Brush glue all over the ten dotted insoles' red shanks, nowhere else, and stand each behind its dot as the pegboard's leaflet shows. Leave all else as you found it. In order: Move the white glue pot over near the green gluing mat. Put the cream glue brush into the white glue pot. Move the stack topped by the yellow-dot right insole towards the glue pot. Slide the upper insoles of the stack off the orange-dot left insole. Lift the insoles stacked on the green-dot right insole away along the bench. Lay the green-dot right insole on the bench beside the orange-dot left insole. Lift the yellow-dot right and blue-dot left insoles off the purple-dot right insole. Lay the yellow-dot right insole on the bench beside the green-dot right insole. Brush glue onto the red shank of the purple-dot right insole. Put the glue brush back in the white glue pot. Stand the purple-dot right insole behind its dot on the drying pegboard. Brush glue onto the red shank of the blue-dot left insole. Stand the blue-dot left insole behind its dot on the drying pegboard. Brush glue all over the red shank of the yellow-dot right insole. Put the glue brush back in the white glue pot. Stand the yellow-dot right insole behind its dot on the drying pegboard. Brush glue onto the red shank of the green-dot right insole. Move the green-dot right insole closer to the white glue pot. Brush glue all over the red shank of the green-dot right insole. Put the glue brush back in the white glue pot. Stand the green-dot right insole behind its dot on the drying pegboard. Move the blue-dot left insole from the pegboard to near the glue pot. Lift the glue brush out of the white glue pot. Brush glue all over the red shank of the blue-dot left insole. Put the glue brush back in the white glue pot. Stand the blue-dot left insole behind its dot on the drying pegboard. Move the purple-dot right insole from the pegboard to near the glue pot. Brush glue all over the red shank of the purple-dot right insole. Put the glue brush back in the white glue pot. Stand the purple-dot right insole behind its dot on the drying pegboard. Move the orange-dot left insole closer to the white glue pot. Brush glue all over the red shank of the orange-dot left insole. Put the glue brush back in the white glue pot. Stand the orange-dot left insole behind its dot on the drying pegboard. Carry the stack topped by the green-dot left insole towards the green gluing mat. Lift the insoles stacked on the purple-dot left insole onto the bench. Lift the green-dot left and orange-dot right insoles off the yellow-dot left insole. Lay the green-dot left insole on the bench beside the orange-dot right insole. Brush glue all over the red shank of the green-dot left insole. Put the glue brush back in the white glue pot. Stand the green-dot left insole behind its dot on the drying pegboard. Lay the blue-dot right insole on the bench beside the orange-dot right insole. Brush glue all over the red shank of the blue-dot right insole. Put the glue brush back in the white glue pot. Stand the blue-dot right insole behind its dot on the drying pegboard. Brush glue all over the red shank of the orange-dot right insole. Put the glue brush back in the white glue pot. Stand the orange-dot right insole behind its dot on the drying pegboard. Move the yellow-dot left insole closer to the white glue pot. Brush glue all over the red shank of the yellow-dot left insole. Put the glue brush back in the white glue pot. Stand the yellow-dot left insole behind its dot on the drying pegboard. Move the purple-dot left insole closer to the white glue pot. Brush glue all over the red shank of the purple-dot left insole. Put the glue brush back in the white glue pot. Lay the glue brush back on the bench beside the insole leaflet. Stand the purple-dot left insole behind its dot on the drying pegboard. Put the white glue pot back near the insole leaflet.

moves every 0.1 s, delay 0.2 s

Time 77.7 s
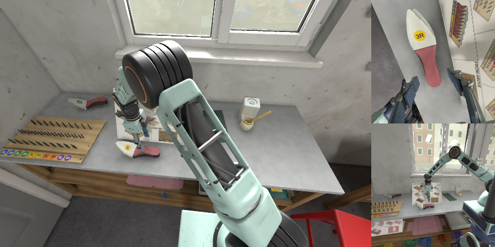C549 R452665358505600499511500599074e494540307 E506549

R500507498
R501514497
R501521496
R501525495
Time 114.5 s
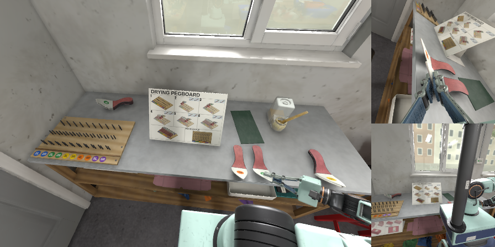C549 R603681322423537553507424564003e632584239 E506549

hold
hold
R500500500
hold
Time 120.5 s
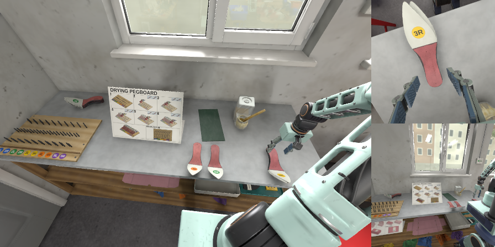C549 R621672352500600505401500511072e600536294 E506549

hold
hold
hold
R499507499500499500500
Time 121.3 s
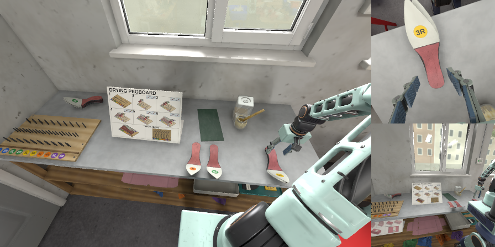C549 R621674352500600505401500510072e601538295 E506549

R500519500
R500517499
R500514500
R499508500
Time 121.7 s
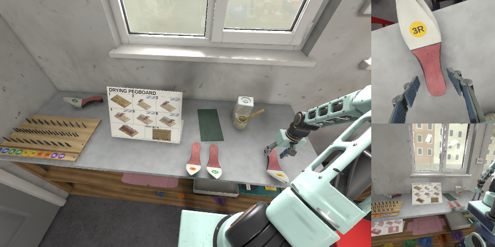C549 R621683352500600505400500510072e603543299 E506549

hold
hold
hold
hold
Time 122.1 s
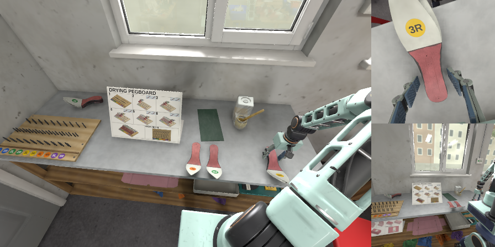C549 R621688351500600505400500510072e604546300 E506549

R500502500
R500505500
R501506501
R501506500
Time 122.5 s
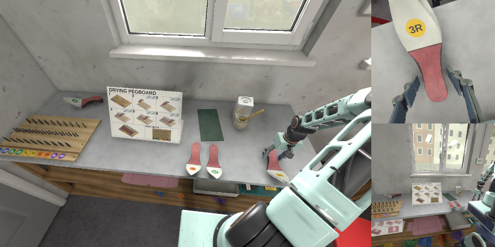C549 R621688351500600505400500510072e604546300 E506549

R500505500
R500500500
hold
hold
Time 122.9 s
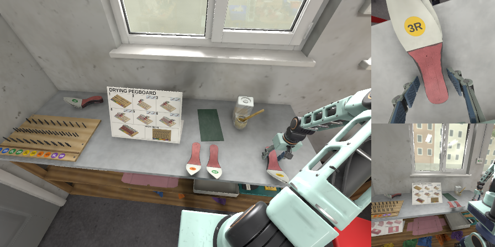C549 R621690352500600505400500510072e605547301 E506549

hold
hold
hold
R499496500
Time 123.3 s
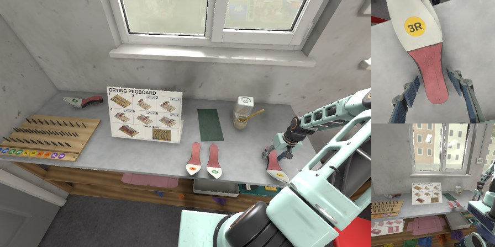C549 R621690352500600505400500510072e604547301 E506549

R499491500
R500489500
R500491499
R500495500
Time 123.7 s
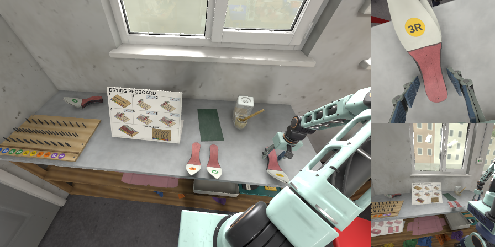C549 R621688351500600505400500510072e603546300 E506549

R500498500
hold
hold
R500500500500499500461
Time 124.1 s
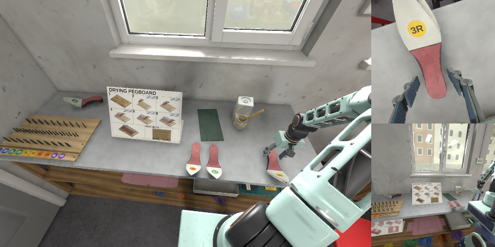C549 R621685351501600505400500510072e603544299 E506549

hold
hold
hold
hold
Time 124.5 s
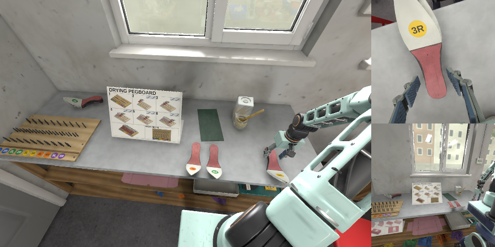C549 R621685351500600505400500509066e603544299 E506549

hold
hold
hold
R500499500
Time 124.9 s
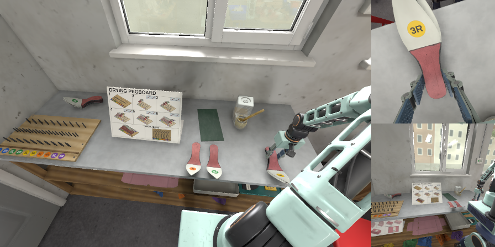C549 R621685351500600505400500509046e603544299 E506549

R500493500
R500487500
R500484500
R500485500
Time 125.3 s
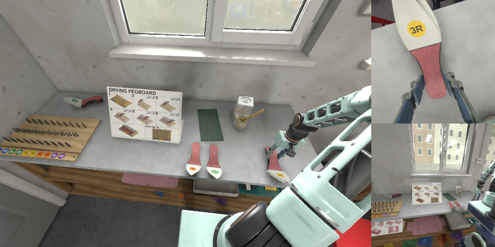C549 R621684351500600505400500509045e603543298 E506549

R500491500
hold
hold
hold
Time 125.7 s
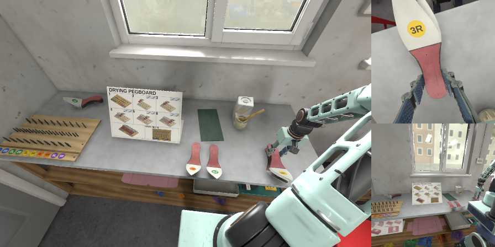C549 R621678351500600505400500509045e601539296 E506549

R500499500
hold
R500499500
hold
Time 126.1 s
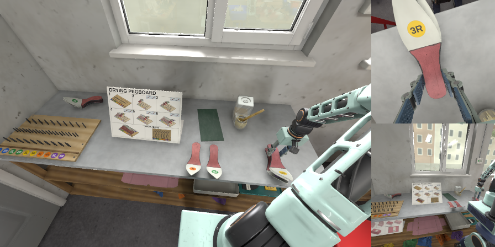C549 R621678351500600505400500509045e601539296 E506549

hold
R491500501
R479500502499501500500
R466500503
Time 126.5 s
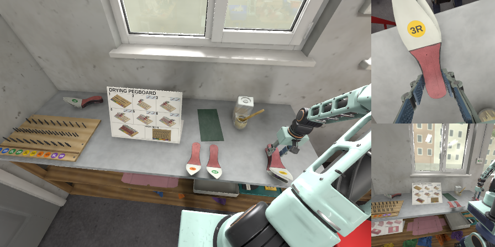C549 R621678351500600505400500509045e601539296 E506549

R456502504
R455504504499500500500
R461506504499501500500
R474510503
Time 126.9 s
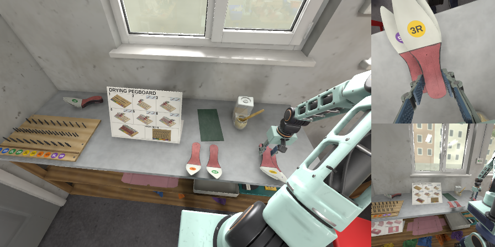C549 R607678352501600504401500510045e594536301 E506549

R488514501
R495516500
R499513500
R500507500
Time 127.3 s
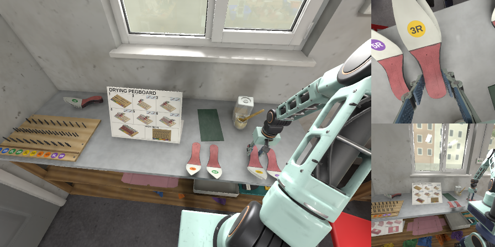C549 R595683353501600503401501511045e587536308 E506549

R500502501500500500511
hold
hold
R500500500
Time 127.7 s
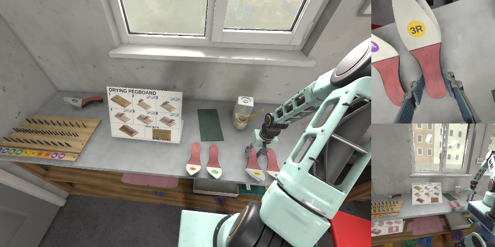C549 R595686353501600503401500511047e588539310 E506549

hold
R500497500
R500494500501500500500
hold
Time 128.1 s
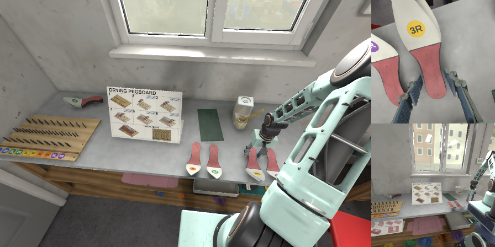C549 R595686353501600503401500511057e588539310 E506549

R500499499
hold
hold
hold
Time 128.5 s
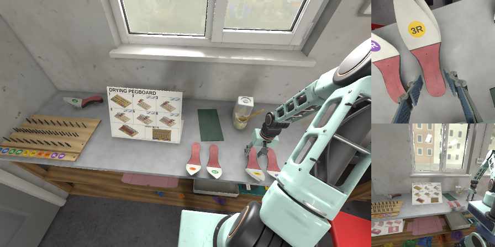C549 R595685353501600504401500511057e588538309 E506549

hold
hold
R500501500
hold
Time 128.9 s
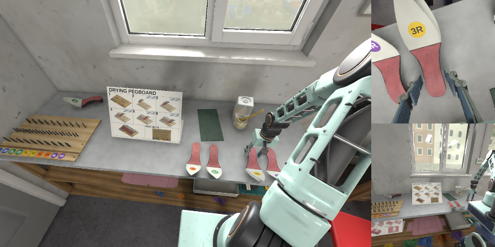C549 R595685353501600504401500511057e588538308 E506549

hold
hold
R500500500500500500476
hold
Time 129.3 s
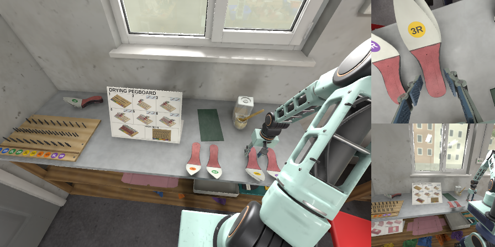C549 R595685353501600504401500511057e588538309 E506549

hold
hold
hold
hold
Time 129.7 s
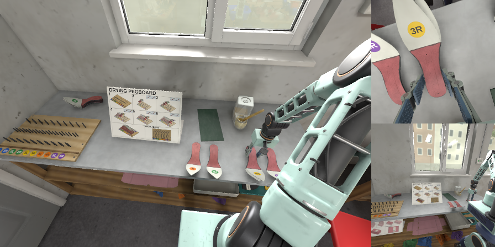C549 R595685353501600504401500511046e588538309 E506549

R500496500
R500490500
R500485500
R500484500
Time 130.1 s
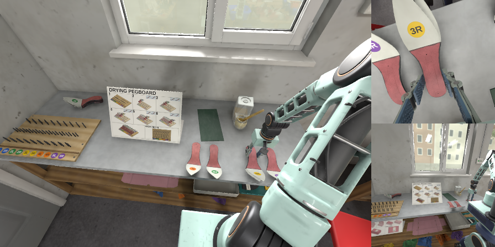C549 R595685353501600504401500511045e587537308 E506549

R500488500
R500494500
hold
hold
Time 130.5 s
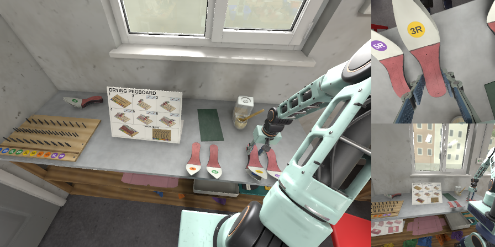C549 R595678353501600504401500511045e586533305 E506549

R491500501
R480500502
R466501504e482496510
R456502505e477497514
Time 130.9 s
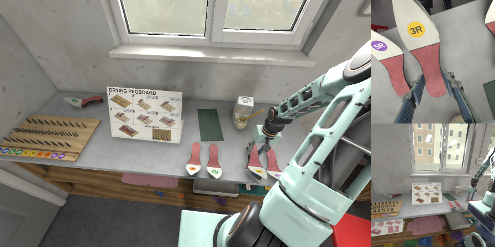C549 R593678353500600504401500511045e585533305 E506549

R455504505499500500500
R460506504
R474511502
R487515501
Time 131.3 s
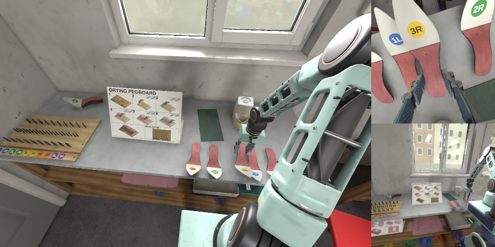C549 R576679355501600504401501511045e576532311 E506549

R496515501
R499513500
R500508500
R500503500500500500511
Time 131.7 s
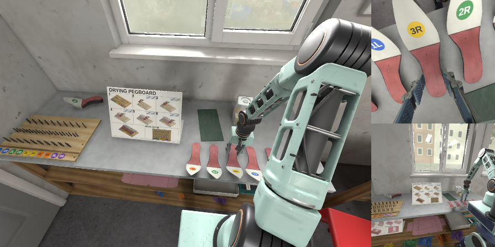C549 R569684355501600503401501511045e571535316 E506549

R500501500
hold
hold
R500499500
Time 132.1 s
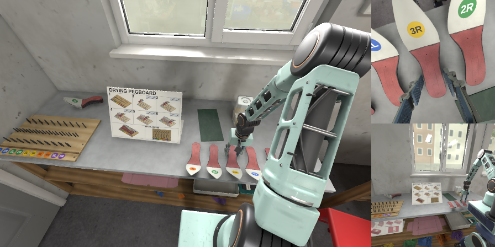C549 R569687355501600503401500511057e570536318 E506549

R500496500501500500500
R500494500
hold
R500499500
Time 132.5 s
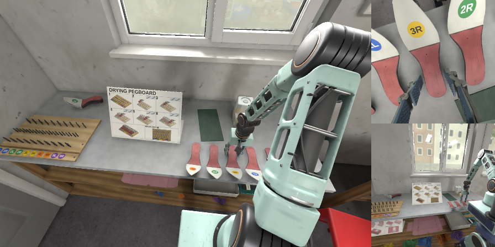C549 R569686355501600504401500511056e570536317 E506549

hold
hold
R500492500
R499483502500501500490
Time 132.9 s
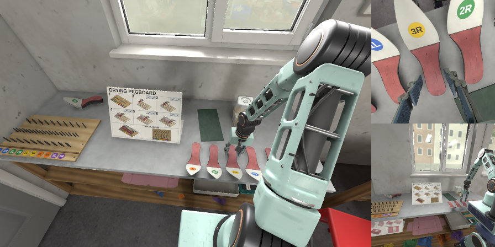C549 R569685355501600504401500511056e570535316 E506549

R497475509500508501500
R494471519500516502500
R492470529500523504500
R490472535499527505500
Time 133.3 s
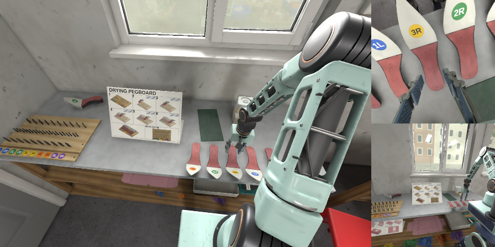C549 R568679357500600504401500516048e570531313 E506549

R489473537499530505500
R489473536499530504500
R489472537498530504500
R489473537498530504500
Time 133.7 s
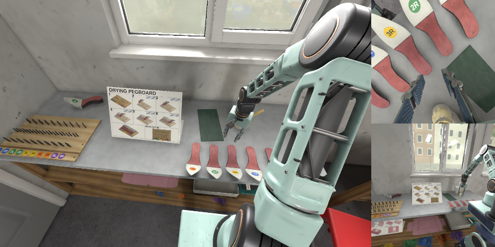C549 R564666371496600503416495553046e567529311 E506549

R489473537498530504500
R490473536498530504500e493509511
R490473536497529504500
R489473537497530504500
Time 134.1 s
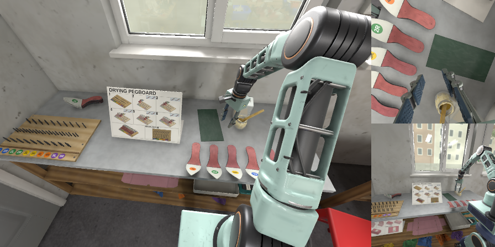C549 R558654387492600502449494586046e561531315 E506549

R490474536497529504500
R491476533497527504500
R493482525498520503500
R495489516499513501500
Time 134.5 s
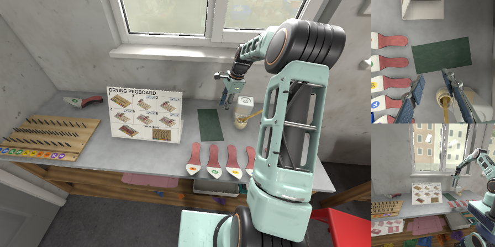C549 R554641403487599502492497600046e557536322 E506549

R498495507499506500500
hold
hold
R501499500501500500500
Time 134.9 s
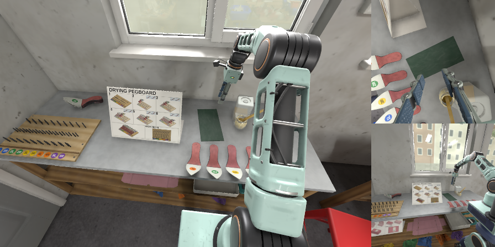C549 R551636411485599501514501599046e555541326 E506549

hold
R500500500
hold
B500497500
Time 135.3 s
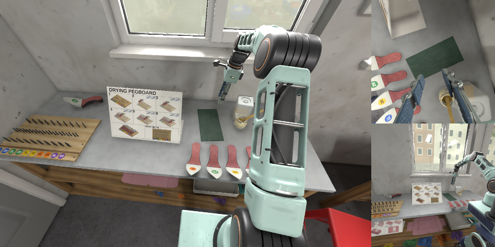C549 R551636411485599502514500599046e555541326 E506549

B500493500
B500488500
B500483500
B500479500
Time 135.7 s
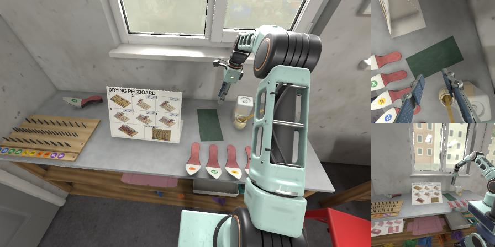C549 R551636411485599502514500599046e555541326 E506549

B500475500
B499472500
B499469500
B500466500
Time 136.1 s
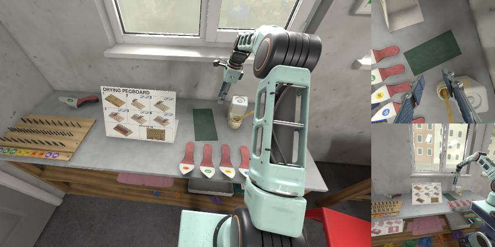C549 R551636411485599502514500599046e555541326 E506549

B500465499
B500464499
B500464500
B500464500
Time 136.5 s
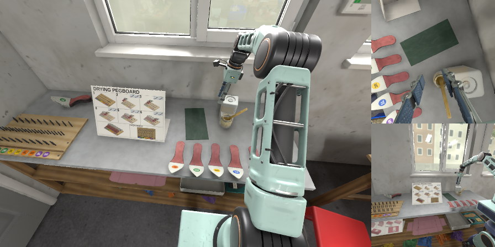C549 R551636411485599502514500599046e555541326 E506549

B499465500
B499466500
B500469500
B500472500
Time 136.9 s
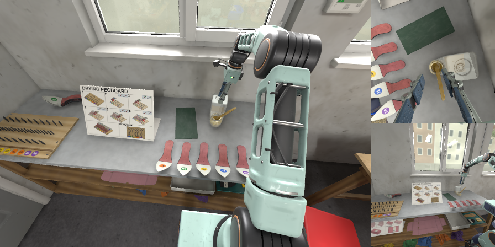C549 R551636411485599502514500599046e555541326 E506549

B500476500
B500479500
B500483500
B500488500
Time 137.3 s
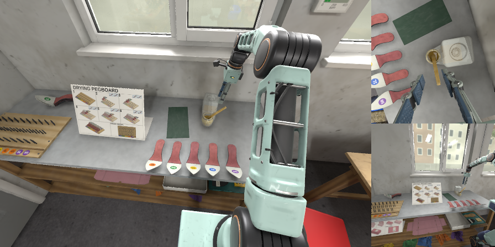C549 R551636411485599502514500599046e555541326 E506549

B500493500
hold
hold
R500501500500500500490
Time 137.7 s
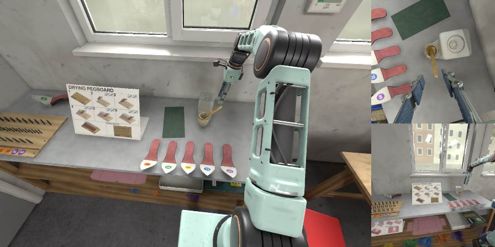C549 R551636411485599502514500599046e555541326 E506549

R501507500499501500500
R503514501499503500500
R505521502498504501500
R506525501498505501500
